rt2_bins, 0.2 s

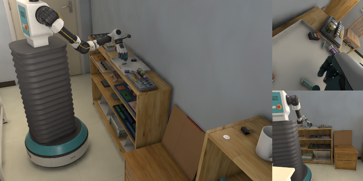R 521 -338 909, 0 0 -100, -24 -97 0, 10, tips 17 29 106, 18 65 108, 6 44 74, -10 40 66, -21 39 59. Base. Camera -646 -1823 1723, 57 65 -50, 76 -65 3

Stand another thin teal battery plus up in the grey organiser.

0 128 128 116 128 128 128 227 128 128 128 128 128 128 128 128 128 128 128 128 128 128 128 128 128 128
